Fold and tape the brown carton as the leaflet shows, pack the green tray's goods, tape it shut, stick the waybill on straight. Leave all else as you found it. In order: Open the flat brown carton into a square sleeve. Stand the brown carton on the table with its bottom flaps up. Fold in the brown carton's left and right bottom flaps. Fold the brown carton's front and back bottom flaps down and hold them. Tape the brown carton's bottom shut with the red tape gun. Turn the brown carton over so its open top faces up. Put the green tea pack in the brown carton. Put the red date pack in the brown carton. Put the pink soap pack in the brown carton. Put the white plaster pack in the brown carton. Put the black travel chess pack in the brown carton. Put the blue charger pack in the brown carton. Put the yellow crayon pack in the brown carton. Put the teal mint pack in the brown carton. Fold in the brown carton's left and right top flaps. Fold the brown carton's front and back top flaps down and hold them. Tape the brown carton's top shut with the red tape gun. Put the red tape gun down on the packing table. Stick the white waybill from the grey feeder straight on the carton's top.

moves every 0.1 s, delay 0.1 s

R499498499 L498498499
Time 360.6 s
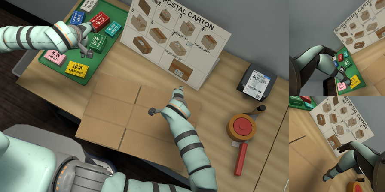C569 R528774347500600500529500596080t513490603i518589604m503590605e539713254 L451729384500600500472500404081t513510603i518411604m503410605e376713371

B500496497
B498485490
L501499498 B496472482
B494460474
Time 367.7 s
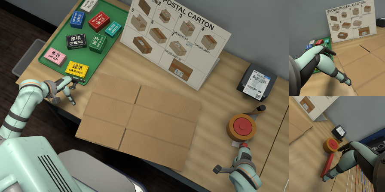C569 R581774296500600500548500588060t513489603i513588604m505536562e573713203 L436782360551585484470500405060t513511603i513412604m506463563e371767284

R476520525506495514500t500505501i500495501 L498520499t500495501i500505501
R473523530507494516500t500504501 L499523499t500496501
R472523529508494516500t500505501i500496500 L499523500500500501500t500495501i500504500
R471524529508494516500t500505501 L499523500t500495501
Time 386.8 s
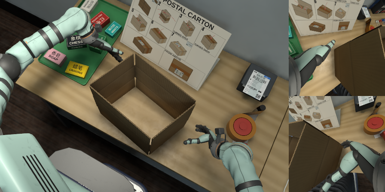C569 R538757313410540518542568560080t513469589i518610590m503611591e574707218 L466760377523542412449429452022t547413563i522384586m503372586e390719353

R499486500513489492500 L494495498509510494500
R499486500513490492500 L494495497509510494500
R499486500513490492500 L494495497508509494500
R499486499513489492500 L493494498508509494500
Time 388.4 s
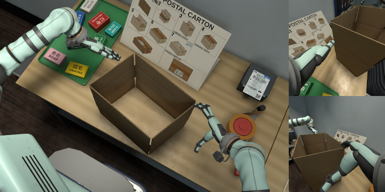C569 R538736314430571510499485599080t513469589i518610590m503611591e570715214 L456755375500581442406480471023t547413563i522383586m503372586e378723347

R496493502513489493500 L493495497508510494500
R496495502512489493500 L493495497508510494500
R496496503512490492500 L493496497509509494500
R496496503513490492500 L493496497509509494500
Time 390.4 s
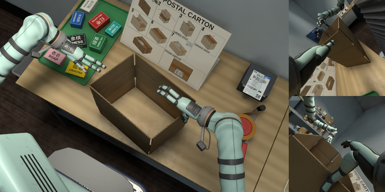C569 R520735331451582531438443553080t513469589i518610590m503611591e559733237 L444750373516599494408517534023t547413563i522383586m503372586e367730337

hold
hold
R499499498
hold
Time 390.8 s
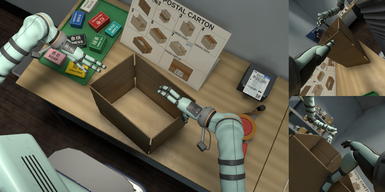C569 R520735330451582531438442553080t513469589i518610590m503611591e559733237 L444750373516599494408517534023t547413563i522383586m503372586e367730337

hold
L500496499
L498480499
R499499498499500499500 L499465499500501500500e498484512
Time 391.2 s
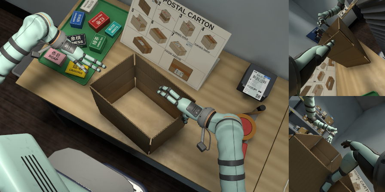C569 R521735330451582531438442553080t513469589i518610590m503611591e559733237 L444746373516599494408517534023t547413563i522383586m503372586e366728338

R497499496497500496500 L511467497501503501500
R494499495495500492500 L526477493502505502500
R492500493493500489500 L540487489502508503500
R490501491491501487500e512485506 L548493487502509504500
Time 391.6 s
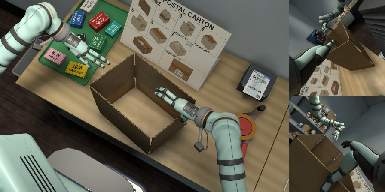C569 R518736328461588525432454557080t513469589i518610590m503611591e563728237 L454736370512599495410513542023t547413563i522383586m503372586e374722346

R489501491490501486500 L551494487502509504500
R489501491490500485500 L551495486503510503500e551494514
R488500491490500485500 L551494486503510503500e553492510
R487500490491501486500 L550495486503510504500e554489507
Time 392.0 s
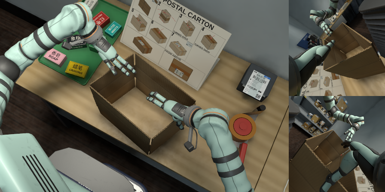C569 R514737324482598511425479563080t513469589i518610590m503611591e568720242 L476734366505600497417506555023t547413563i522383586m503372586e396719353

R487502489492501487500 L548498487503509503500e553489503
R485504487492500489500 L544502491503508503500e549490498
R481507481495500493500 L534514500502505501500
R478510476498500497500 L522525509501502500500
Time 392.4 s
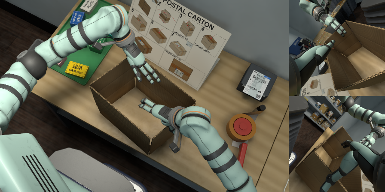C569 R509740318499600501424499565080t513469589i518610590m503611591e569715247 L495737364499600500424500564023t547413563i522383585m503372586e416715354

R479509478499500499500 L513523511
R483505483 L509514510
R488501487 L507506510
R491499490 L507501509
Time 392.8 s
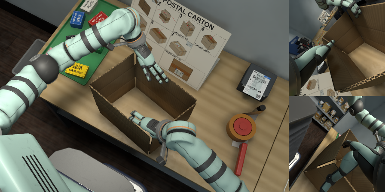C569 R502743310500600500424500565080t513469589i517610590m503611591e569717245 L500744369500600500424500565023t547413563i522383585m505371585e423715351

R492499492 L507500507
R492499493 L505500507
R494499495 L503499504
R499498499i504501500 L499498499
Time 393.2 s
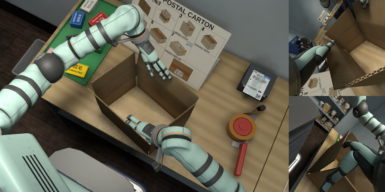C569 R500743307500600500424500565080t513469589i515609590m503611591e569718244 L503744372500600500424500565023t547413563i522383585m508371585e427712351

R510498512e499500503 L487498487
R521497525i505501500e500498507 L476496475m495501501
R523491528e502492510 L477482477m494501501
R521485525501500501500i500499500e503490509 L481469486499499500500m498500500
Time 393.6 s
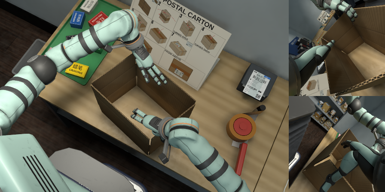C569 R507742316500600500424500565080t513469589i520611590m503611591e569716247 L496741364500600501424500565023t547413563i522383585m503372586e417717352

R518485518504500504500i498500500 L475473495498497499500m500499499
R514490512506500508500i498500500 L467485502498495498500i501497497
R510494508507499510500 L460494506497493497500m502500500
R508496506508499511500 L456499508497492497500m501500500
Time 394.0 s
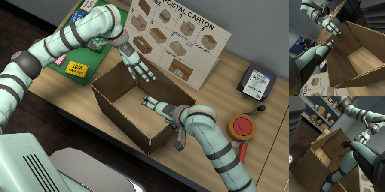C569 R513737323488599507424487564080t513469589i518610590m503611591e569717245 L484734364504600499419504559024t547413563i522381584m503371585e403717354

R508496506508500512500 L455502509497492497500i500498497e458512493
R508497506508500512500 L456502510497492497500i500498497e460512490
R509497506508499511500 L457502510497492497500
R509497506509499511500 L457502510498492497500
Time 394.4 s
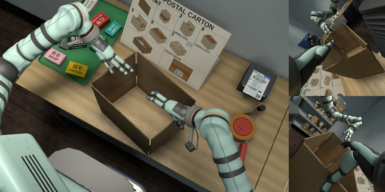C569 R517736326470594518428466560080t513469589i518610590m503611591e566723239 L464735368510599496413510548024t547413563i522381583m504371586e384722350

R509497506509500512500 L457503509498492497500i500498498
R509498505508500512500 L458503509498492497500
R507498504507500510500 L464508507498493498500e473507483
R505498503505500507500 L472516505498495498500i500498497
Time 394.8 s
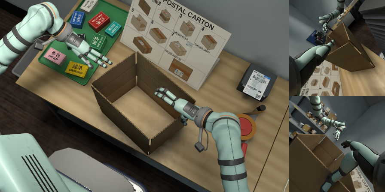C569 R520735329454584529436446554080t513469589i518610590m503611591e561730237 L447738372515599494408516537025t547413563i522379581m504371586e368724342

R503498502503500504500 L486527501499497499500
L498534498
L502523498
L501507498i500499498
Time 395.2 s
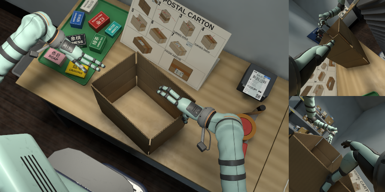C569 R521735330451582531438443553080t513469589i518610590m503611591e560732237 L444750372517598494408518534025t547413563i522380582m504371586e367730336

hold
hold
Li500499498
Li501498497
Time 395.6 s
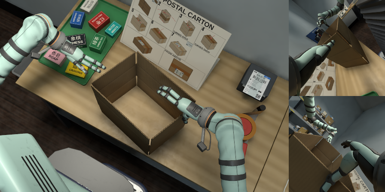C569 R521735330451582531438443553080t513469589i518610590m503611591e560732237 L444750372516598494408517534024t547413563i522381583m504371586e367730336

R497498502500501500500 L505498499500501500500
R491497508500503500500 L515497498500503500500
R488497511499503499500 L519496496501503501500
R488498511498502498500 L515497494501502501500
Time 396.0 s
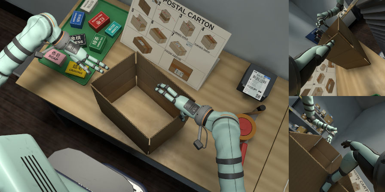C569 R518735333453582531439444556080t513469588i518610590m503611591e560732239 L449749372515599494409516537024t547413563i523381583m504371586e371730339

R491499507498501498500t501500500 L508497494
R495498502t501500501 L503498496
R498498499500500499500 Le504503499
Rt500500501
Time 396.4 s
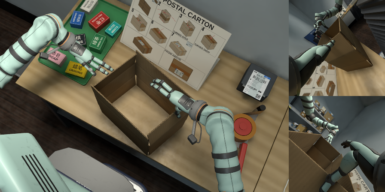C569 R515735335455584530438446557080t514469589i518610590m503611591e560731242 L451749371515599494409516538023t547413563i523381583m503373587e372731339

Rt499500500 L500499498m501498498
Lm501498497
R494502505497500497500t499500500 L506501493501500502500
R483509514492500492500t499500500 L516505483502500505500m501497497
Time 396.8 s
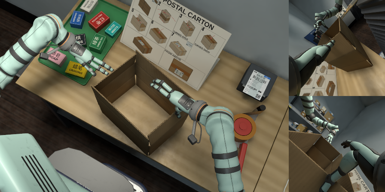C569 R515735336456585529437448558080t513469589i518610590m503611591e560730243 L452749369514599494409515538024t547413563i523381583m503372586e373731339

R478516519489500489500 L521509478503501506500m501499498
R480520519489500488500 L520513479503501506500m501500500
R482522516489500488500 L516516483503500507500m502500500
R484525514489500488500e490494530 L512518487503500506500e513508496
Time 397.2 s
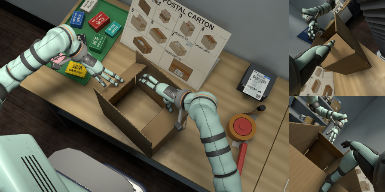C569 R507745344472595513430471565080t513468589i518610590m503611591e559725257 L460755361505600498408506538026t547413563i523381583m504368582e378733339

R487528511489500488500e488497528 L508517491502500506500e512508496
R489531509489500488500t499501500 L505515494502501506500i500499498m500502503
R492531506491501490500 L503512496502501504500m500503504
R496528503493501492500 L501507498502500503500i500499498
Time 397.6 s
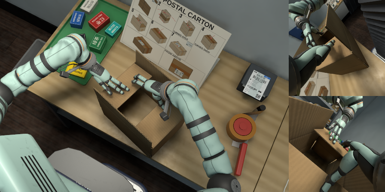C569 R502758347490599497427494568080t512469588i518610590m503611591e554724268 L463762359499600500408499539026t547413563i523380583m504368582e382736337

R499519500496500495500 L500503498m500503504
R500508498 Li500499497m500503504
Rt500501501m500499501 L500498499i500500499
Lm499501500
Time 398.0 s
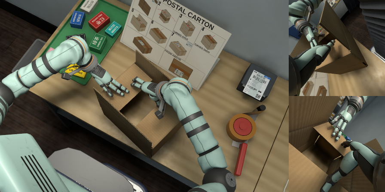C569 R502763348495600494426500568080t512469588i518610590m503612589e552724270 L463763359497600501408497538024t547413563i522381584m504371586e382736337

Rm501498502 Li500500499
Rt501500501 L498487501499500497500i500497496m500499499
L494466504496499490500m500499499
Rt501500501m500497502 L493456504494497486500
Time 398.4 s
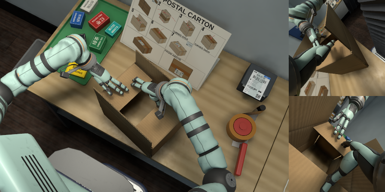C569 R502763348494600494427500568080t513469589i518610590m503612590e552724270 L462756360504600499408504538024t547413563i522382585m504371585e379734338

Rm500497503 L493458501494496485500e488497498
L496469495495495485500e491507489
L501482488497492486500
L504493483497489487500
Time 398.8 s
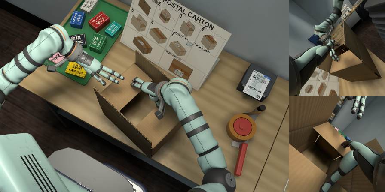C569 R502763348494600494426500568080t513469589i518610590m503611591e552724270 L461743358526596494408527529024t547413563i522382584m504371585e374737334

Rm501497502 L505499480497488487500
L506502479498488487500
L506503478499488488500
L506502478499488488500
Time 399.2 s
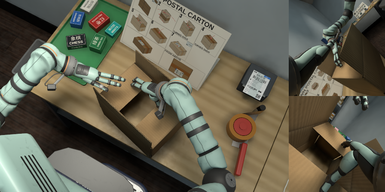C569 R502763348494600494426500568080t513469589i518610590m504611591e552724270 L464744349545589498411545511024t547413563i522382584m504371585e374748316

Rm500496502 L506502478498488487500e510523445
L506503478498488488500
L505504479499487489500
L502505481500486490500
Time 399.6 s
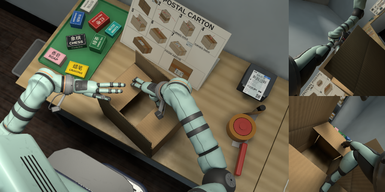C569 R502763348494600494426500568080t513469589i518610590m503611591e552724270 L467745341560579506421561493024t547413563i522382584m504371585e379756291

L499506483501485492500e503501443
L497507484501484494500e497495449
L495508485501484495500e497491450
L496509488501484496500e501489452
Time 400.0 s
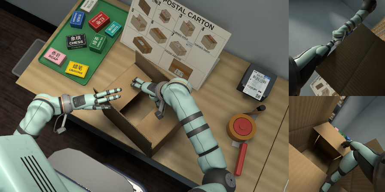C569 R502763348494600494426500568080t513469589i518610590m503611591e552724270 L466748334565573523431569476024t547413563i522382584m504371585e380755266

Rt500500499m500496502 L499510491501483497500e506488457
L507511500500486500500e512494475
L516511511499491502500e518504501
Rt501500500m501496502 L521513520497496505500e522510520
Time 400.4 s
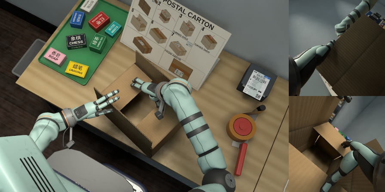C569 R502763347495600494426500568080t512469588i518610590m503611591e552724270 L469753335560571536439570463025t547413563i522379581m504371585e385753256

L524520526495499509500i501503503e523513532
Rt502500501m501496502 L520520522495500509500i501503504e518510530
L510512511i501504504e508505515
L502505503i502504504e502502504
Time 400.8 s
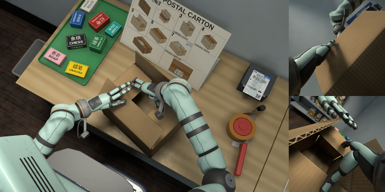C569 R502763347494600494426500568080t514468589i518610590m505610591e552724270 L476759343553578532434562458026t547413563i522377579m504371585e392757267

Li502504503e500500501
Rm498497502 Li501505504
Li501505504
Rt499501501m497497502 Li501503501
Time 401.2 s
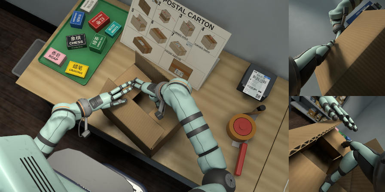C569 R502763347495600494426500567080t514469589i518610590m505610591e552724270 L476759343553578532434562458025t547413563i522379581m504371585e392756267

R503490497501501499500 Li501505503
R507473490503501497500t499501500 Li501504502
R512462487504501496500t499500500 L500501500500500501500i501503500
R516458490505501496500m501502499 Li501500499
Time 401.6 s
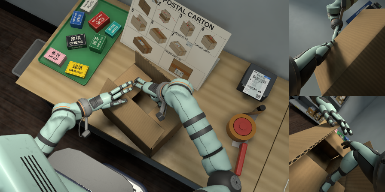C569 R505754344498600498427500568080t513469589i518610590m502607593e557720267 L476759343553579533434562458024t547413562i523382582m504370584e392756267

R521461497505501496500m501503498 Li501500500m500502502
R526464504504501496500 Li501498499m500502503
R530469510503502496500e509483500 Li500500501m500502503
R531475514504502496500 Lm500503503
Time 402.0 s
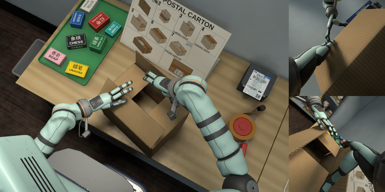C569 R517739346505600505429500570080t512469589i518610590m503610591e563711266 L476759343553578533434562458025t547413562i524381581m503369583e392756267

R528486516504501495500 Li499501503m500503503
R524500519505500494500 Li499499500m501503504
R516510515505500495500 Li500497498m501503503
R505517505 Li500499500m501503503
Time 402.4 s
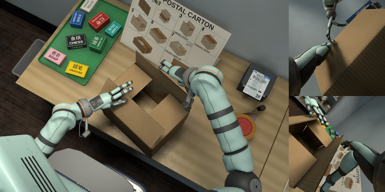C569 R527738354512599511429500571080t512469589i518610590m503610591e563710267 L476759343553578533434562458025t547413562i523379580m504370585e392756267

R492517493
R480511480499500501500 Li499502503m500502503
R475511474497500503500 L499501499i499504505m500502503
R476518476494500506500t501500499 Lm500501502
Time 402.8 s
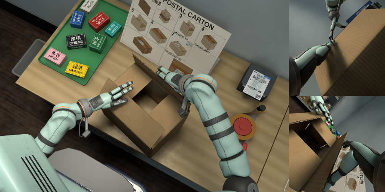C569 R521744347510599510429500571080t511469589i516611589m503610591e563714263 L476759343553578533434562458025t547413562i523378580m504373588e392756266

R480526480493500507500 Li499503504m500500501
R485534485493500507500i504498502 L500502502m500501501e497502507
R490535491494500505500t504500501 L502507504498500504500i500501501m500501500e497503512
R495530496i504495504 L503514506496500507500e500504516
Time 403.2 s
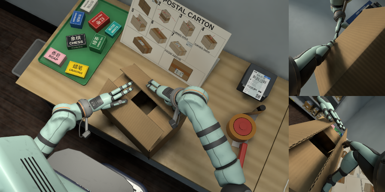C569 R515756340500600501430500571080t513469588i518613588m503610591e561721260 L477760344551580532433561458024t547413562i522380582m504373588e391757269

R498521499t503500501 L503519507494501509500e501503518
R500512500t499500501i500495503 L503524506493501511500m501499498e501503519
R500506500i499496503 L501524504494500511500e498502519
R500504500t496501501 L499522502495500509500e495501517
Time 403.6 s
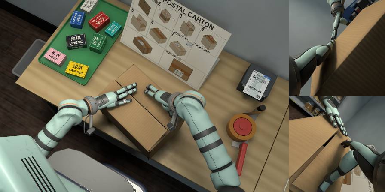C569 R514762340500600500430500571080t517468589i520610590m504612590e560724258 L478769346540588525425547453023t547413562i522381583m504374589e392758277

Ri498497502m499499502 L498516501496500506500m500498496e495501513
Rt496501501 L497509500i501500499m500498496
Rt496501500i498498501m500498502 Li501500499m500499497
L498504501i501501499m500500498
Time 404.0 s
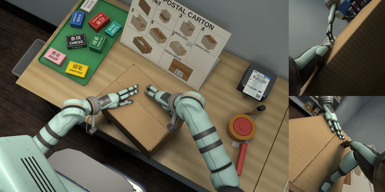C569 R514762340500600501430499571080t514469589i519608591m503612590e560724258 L478773346536590522424543451024t546412562i522380582m504371586e390758279

Rt497500500 Li501501499m499499497
R505491496t500505505i499495504m500493505 L498505501500501503500t500501502i501501499m499500498
R513475487t501510509i500490508m500488509 L498508501i501500498m499499496e495499506
R522469479t501511508i500490508m500488509 L498509501i501500497e494499507
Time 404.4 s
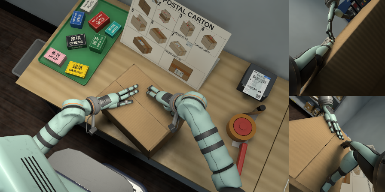C569 R517757338500600500430500571080t512473593i518604594m503606595e563721256 L478773346536591523423543452026t546412562i522378579m504369583e389758280

R528477472t501509506i500489508m500488508 Lt501502502i502500498m499499496e497500505
R531487468i500488507m500488507 Li501503501m499500496
R534493466t500504502i500487506m500488505 L498506500499500502500i501503503m499501500
R536496465t500504503i500486504m500488503e510490458 Lt501502503m499502502
